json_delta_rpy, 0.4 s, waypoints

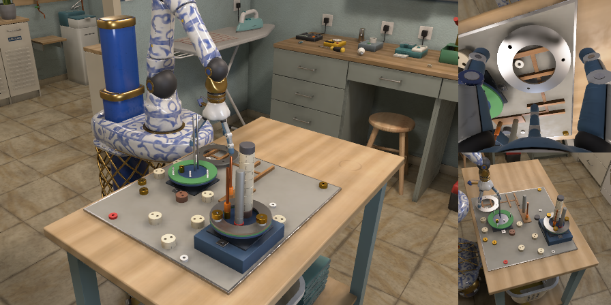R 340 -29 902, -1 1 -100, 70 72 0, 142, tips 0 -82 147, 71 41 146, -70 41 147. Base. Camera 1193 -1089 1538, -54 72 -45, 79 61 1

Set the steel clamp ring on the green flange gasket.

{"arm": {"position": {"x": 0.7, "y": -0.2, "z": -47.0}, "rotation": {"roll": -0.1, "pitch": -0.4, "yaw": 2.1}, "thumb": {"thumb_x": 0.0, "thumb_y": 0.5, "thumb_z": -0.1}, "index": {"index_x": 0.1, "index_y": 0.0, "index_z": -0.1}, "middle": {"middle_x": -0.2, "middle_y": 0.4, "middle_z": -0.3}}, "base": {"forward": 0.0, "left": -0.1, "turn_left": 0.0}}
